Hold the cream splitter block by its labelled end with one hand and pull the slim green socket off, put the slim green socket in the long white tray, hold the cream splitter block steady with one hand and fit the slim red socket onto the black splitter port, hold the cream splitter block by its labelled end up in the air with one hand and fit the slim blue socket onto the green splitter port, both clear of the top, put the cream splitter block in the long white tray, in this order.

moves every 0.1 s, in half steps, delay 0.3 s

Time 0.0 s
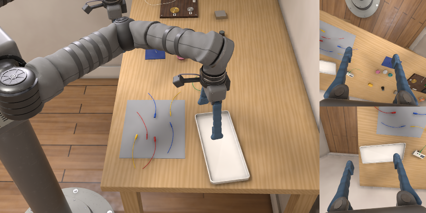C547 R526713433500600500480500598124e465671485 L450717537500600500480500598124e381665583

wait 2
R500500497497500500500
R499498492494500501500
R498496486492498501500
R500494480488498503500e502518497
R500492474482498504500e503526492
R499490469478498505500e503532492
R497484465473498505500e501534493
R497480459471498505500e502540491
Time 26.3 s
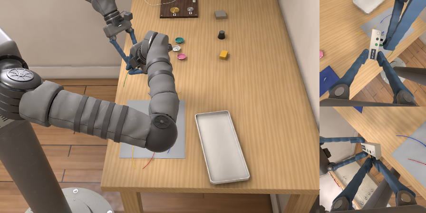C547 R460734515460578547550562440002e489687401 L464736528540579453424500435026e366661593

R489500491
R484500488
R480500484
R478500483
R482500484 L500500500
R484500485
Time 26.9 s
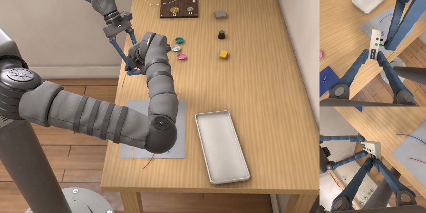C547 R459734515460578548550562440002e488687400 L464736527539579452423500436026e366662593

R487500490
R494500495
hold
hold
R514500488495510503500 L506504499501492506500
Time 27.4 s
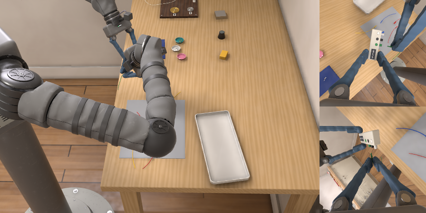C547 R455734511460578547550562440002e488687397 L464736528540579453424500435026e366661593

R535502474487524507500 L515510497502478514500
R569504448473548515500 L531520494502456527500
R598506427463568522500 L543530491504436537500
R619508410456584527500 L553536491506422541500
R629508403455594528500 L556538491509412540500
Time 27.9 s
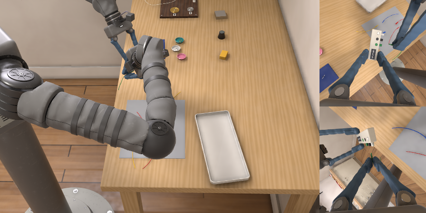C547 R458734509462579547543561433002e487686395 L465737527539581456429496430026e367660592

R632508400456598527500 L559538490510406536500
R632508400459600523500 L559538490511404531500
R632508400463602522500 L559538490513402526500
R632508400464604520500 L559538490514402521500e591496375
R633508399468606518500 L556540491514404514500e582512373
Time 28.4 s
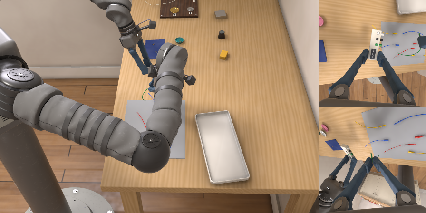C547 R484735489474587542479537410002e484680381 L477745525532593482484486402026e386651577

R635508400472606516500 L551544490517412508500e570544385
R635508400476608514500 L539556493515432504500e550572417
R632508400480610512500 L525566494510454500500e531590448
R633506399484610510500 L512566497506474499500e514582476
R629508401485608509500 L504556498
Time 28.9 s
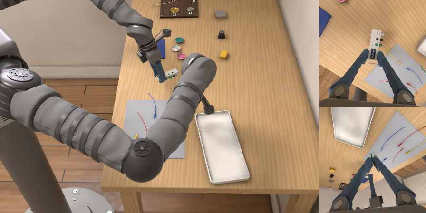C547 R513737468490594534416510447002e480676373 L489754523522597510552498414026e405653552

R612516403489596507500 L500540500
R585528404492582504500 L500526500
R544548405497554500500
R508566409498530499500 L500506500
R483580421
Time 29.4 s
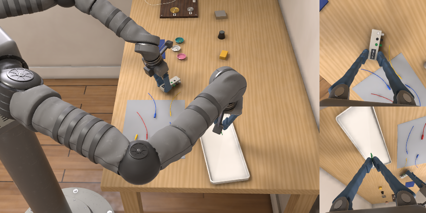C547 R540740446505597525402499522002e479674370 L491766523520596517565500424026e409668544

R477586436
R479584453
R484578465
R490560480
R494544488
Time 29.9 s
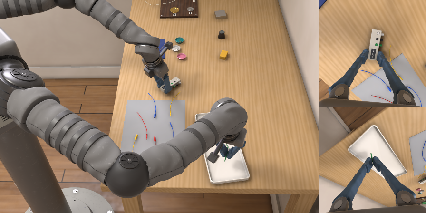C547 R541755429510597522408500540002e473674362 L491767523520596517565500424026e409669544

R498528496
R498518499500500500510 L500500500500500500513
R500510500500500500508
hold
hold
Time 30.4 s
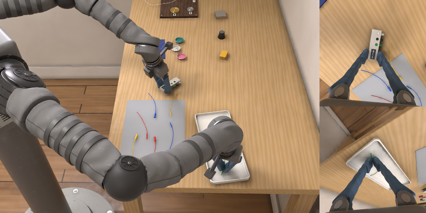C547 R539766425510597522408500540002e472675361 L491767523520596517565500424026e409669544

hold
hold
hold
hold
hold
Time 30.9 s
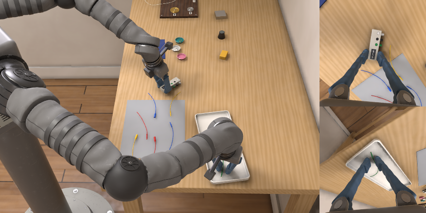C547 R539767425510597522408500540014e472675361 L491767523520596517565500424026e409669544

hold
hold
hold
hold
hold
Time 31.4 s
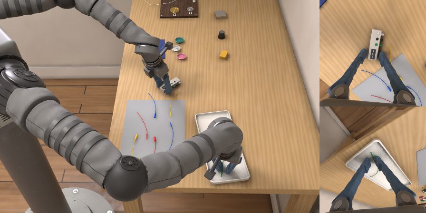C547 R539767425510597522408500540014e472675361 L491767523520596517565500424039e409669544

hold
hold
hold
hold
hold
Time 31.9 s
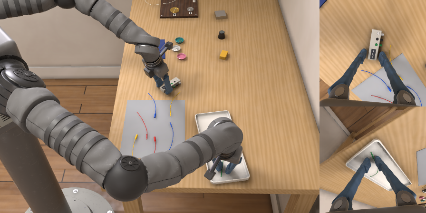C547 R539767425510597522408500540014e472675361 L491767523520596517565500424039e409669544

hold
hold
hold
hold
hold
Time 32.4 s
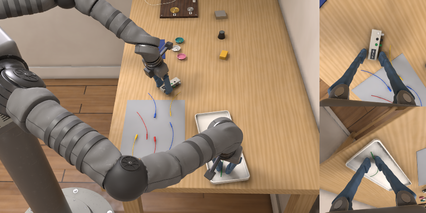C547 R539767425510597522408500540014e472675361 L491767523520596517565500424039e409669544

hold
hold
hold
hold
hold
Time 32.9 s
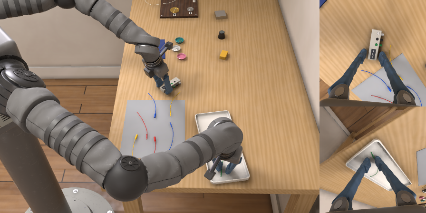C547 R539767425510597522408500540014e472675361 L491767523520596517565500424039e409669544

hold
hold
hold
hold
hold
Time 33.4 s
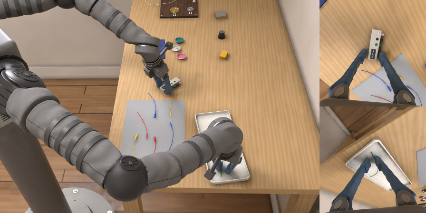C547 R539767425510597522408500540014e472675361 L491767523520596517565500424039e409669544

hold
hold
R500490500 L500492500
R499478502 L498480499
R495460503 L499460494497502500500
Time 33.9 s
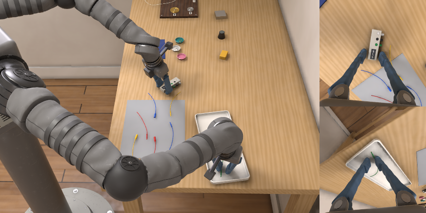C547 R539767425510597522408500540014e472675361 L491767523520596517565500424039e409669544

R483448509497498500534 L496448486492506501461
R457450519492492501500 L490448464479516504500
R428460530487486500500 L481460444468524505500
R401474542483482502500 L475474422457534507500
R385484549483480502500 L472484409448540505500
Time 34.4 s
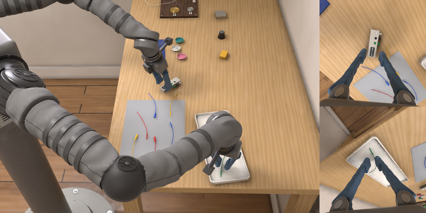C547 R538760426510597522408500539014e471673360 L491760521520597514563498422039e409665546

R378488554480478502500 L468488401445542502500
R375492555479476504500 L467490400442542500500
R375492555481476505500e522512527 L467488400441542497500
R375492555481476505500 L468488401438540495500
R375490555481476508500 L468486401439540490500
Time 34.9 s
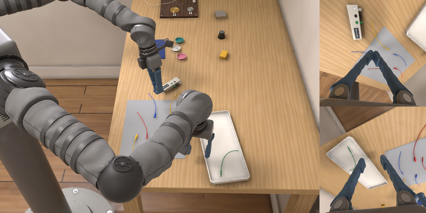C547 R515755435507599510403504526048e470671358 L485755504515596477542473413000e404668555

R375492555481478508500 L468488401439538487500
R381496554481478508500 L469490404441534487500
R392504553484480508500 L471498411446528488500
R419518551488484506500 L478514421459520491500
R447532545491490505500 L488530434473514492500
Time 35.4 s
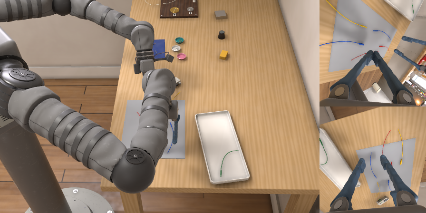C547 R489753447503600497400503508048e475675365 L478752482506576435514435425000e399685559

R472536536 L494534452
R487530526 L498530470494502498500
R496518515 L498518486
hold
hold
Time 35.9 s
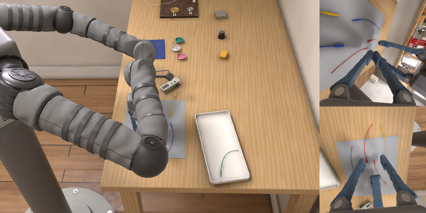C547 R474758457500599489400500499048e483684380 L474756468501558418501418442000e398700552

hold
R500510500500502500465 L500510497
R500522500 L501522493500502500500
R500534500 L499534489
R500538500500502500500 L500538487500504500500
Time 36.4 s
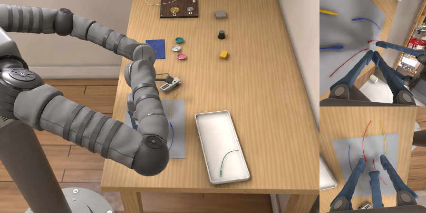C547 R474759458500599489400500499048e483685382 L474758466501557418501418443000e398702551

R500532500 L497536490
R499524502 L499532494
R500516500 L498524499
R500512500 L500518500
hold
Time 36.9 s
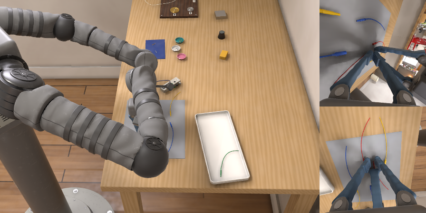C547 R474766458500599489400500500013e483688383 L474765464499557418500418443000e399705546

hold
hold
hold
R502504501500498500500
R503506500500496500487
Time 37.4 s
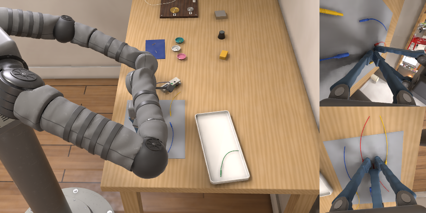C547 R474768458500599489400500500013e482689383 L474766464499557418500418443000e399706545

hold
R501504498
hold
hold
hold
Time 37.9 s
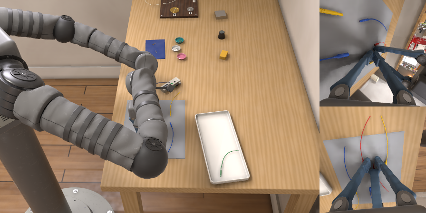C547 R474768458500599489400500499008e482689383 L474766464499557418500418443000e399706545

hold
hold
L500502503
R500498500 L501490508
R500482500 L501468521
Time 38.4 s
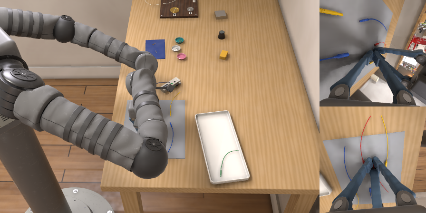C547 R474768458500599489400500498001e482689383 L474766464499557418500418443000e399706545

R500462500 L500446538500498500520
R499438504502496501500 L499432553
R500424510503488502500 L496430563500496500500
R496426528507468508500e511466509 L488438567500490500500
R491440547512444514500e515472520 L479446565500484500500
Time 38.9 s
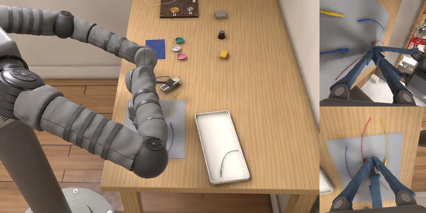C547 R474764458500599489400500498001e482688383 L474761468500557418500418443000e398703549

R488456567517422521500 L472454565500476500500
R485468577523408523500 L467460561498472499500
R484472584527400521500 L466462560497470500500
R483474586532398518500 L466464560496470499500
R484472589537398514500 L466464560496468499500
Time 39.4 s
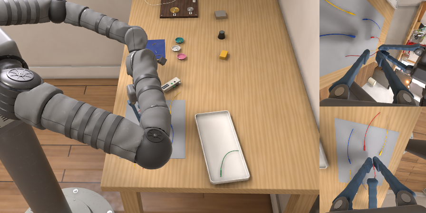C547 R473751467494600496407493463001e485682385 L471748482510558419506419442020e390698566

R485474587539398513500 L463464560496468499500
R485474587542400508500 L463464560496468499500
R485474587545400505500 L463464560496470499500
R485472587549402503500 L464464558494470498500
R485472587550404501500 L464464558494470498500
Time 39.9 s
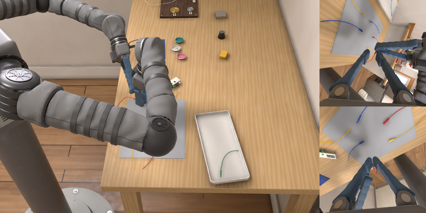C547 R469745485479597510459500409001e488682394 L463741495529556423519417447020e372696583

R484474584552406498500 L466464560492470497500
R484474582554412496500 L468466556492470497500
R487478569548426494500 L479478540494476498500
R491484554538444494500 L491490521496482499500
R496490530524468496500 L503502502
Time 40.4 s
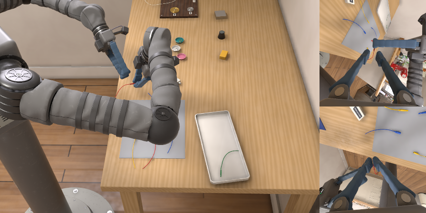C547 R466740502466592522523531408001e490684404 L456734507546553429528415455020e353692594

R497496513 L508506493498494499500
R499498504503496500500 L506506492
R500500500
hold
R500500500500500500500
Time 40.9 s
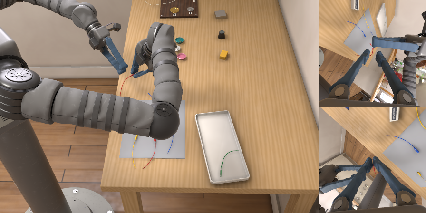C547 R464737513459586530555550433001e490685409 L454731512556550434532414461020e346691597

hold
R500500500
L501502498
L505504494
L510510487499500502500
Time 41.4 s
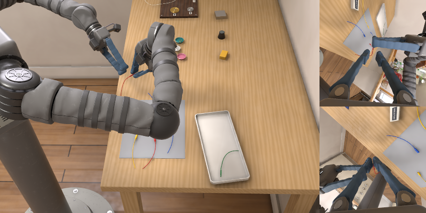C547 R464737513459586530556550434001e490685410 L455732511556550434532413462020e346691596

L516514482
L520518478
L519516479499498502500
L515514481
L511510489
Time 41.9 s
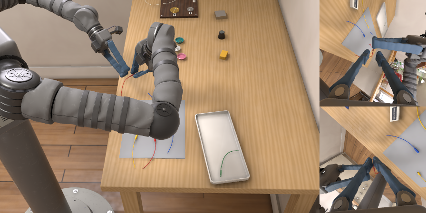C547 R464737513459586530556550434001e490685410 L456733509556550434533413462020e348692596

L507506491
hold
hold
hold
L502502501
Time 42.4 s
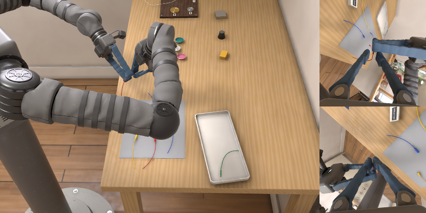C547 R464737513459586530556550434001e490685410 L459736506556550434534413463020e353694594

L503502500500500500480
hold
hold
hold
hold
hold
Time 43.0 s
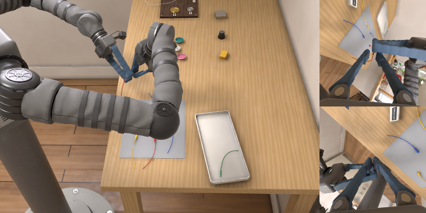C547 R464737513459586530556550434001e490685410 L460736505556550434534413463020e353695593

hold
hold
hold
R500500500500500500510
hold
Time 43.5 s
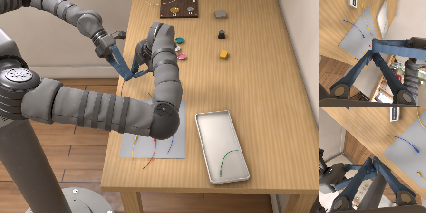C547 R464737513459586530556550434001e490685410 L460736505556550434534413463002e353695593

hold
hold
hold
hold
R503500502
R508500506
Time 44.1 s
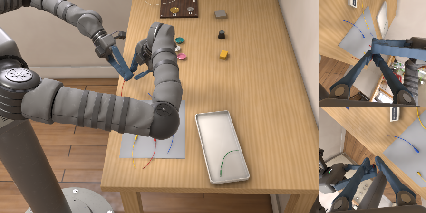C547 R464737513459586530556550434016e490685410 L460736505556550434534413463002e353695593

R517502514500500497500 L502498504502504497500
R531506522498500493500 L503492512508508493500
R547514527495502481540 L510480533520518480500
R562524528492506465540 L519464560537530466500
R571532526488510450540 L526448587553544452500
R577540525486510440540 L532436602565554444500
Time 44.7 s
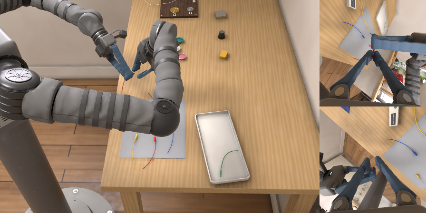C547 R468737515461587530557548433016e491685412 L460735506555550434530414460002e353694593

R580542525484510436540 L532436602568560439500
R577546522485510438533 L528444593569564438500
R565554518488508447500 L521458570569566438500
R544564512491506463500 L514474544568568439500
R525562507495504478500 L507488521567570441500
